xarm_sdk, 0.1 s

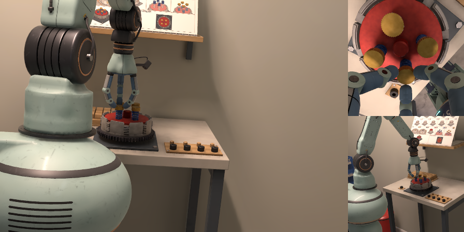R 345 -129 123, 0 0 -100, -100 -5 0, 24, tips 0 -20 146, 17 10 147, -17 10 147. Base. Camera -1035 -135 431, 97 -11 -24, -9 -99 9
arm.set_servo_cartesian([345.2, -128.9, 123.4, 179.7, 0.1, -87.4])
arm.set_gripper_position(144)
arm.move_thumb(0.0, -20.2, 146.4)
arm.move_index(17.0, 10.5, 146.6)
arm.move_middle(-17.4, 9.7, 146.9)
base.move(0.0, 0.0, 0.0)

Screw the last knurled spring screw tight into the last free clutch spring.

arm.set_servo_cartesian([345.2, -128.9, 128.4, 179.7, 0.1, -58.9])
arm.set_gripper_position(225)
arm.move_thumb(0.0, -27.2, 146.4)
arm.move_index(24.0, 13.5, 146.6)
arm.move_middle(-24.4, 13.7, 146.9)
base.move(-0.1, -0.1, 0.0)
